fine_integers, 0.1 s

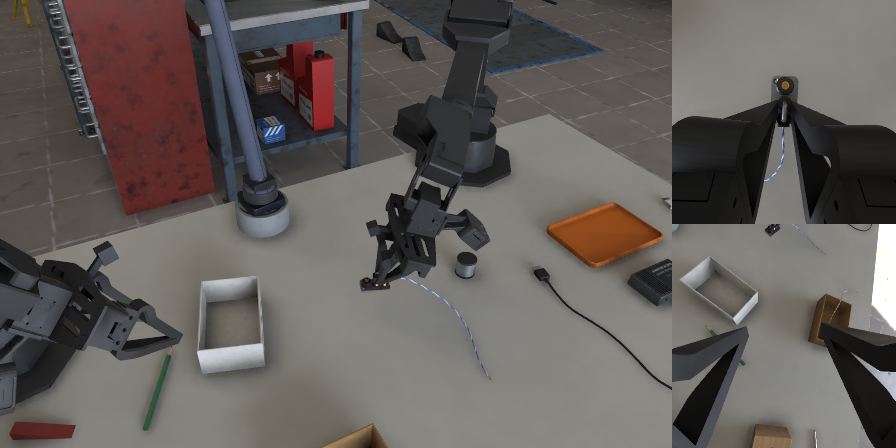R 347 -302 1038, 8 65 -75, 95 18 26, 66. L 310 40 895, -18 -28 -94, -86 50 2, 10. Camera 775 -370 1482, -64 45 -62, 57 82 0
34710,-30234,103822,-15904,-21249,-8665,6600,31023,3989,89484,14127,-24536,2211,1021

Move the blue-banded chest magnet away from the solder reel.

34692,-30242,103809,-15908,-21230,-8675,6600,29469,1318,87600,13460,-24822,2024,695
